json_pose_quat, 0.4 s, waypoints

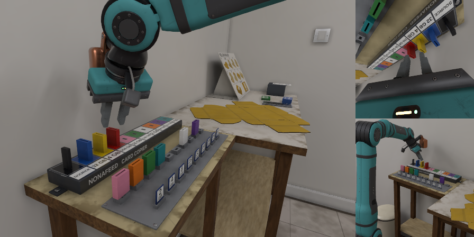R 739 124 112, 44 -23 -87, 47 88 1, 25. Camera 415 482 258, 41 -87 -29, -90 -44 4
{"arm": {"position": [0.739, 0.124, 0.112], "rotation": [0.252, 0.236, 0.937, -0.060], "gripper": 0.025}}

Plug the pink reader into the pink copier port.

{"arm": {"position": [0.681, 0.181, 0.111], "rotation": [0.225, 0.469, 0.845, -0.124]}}
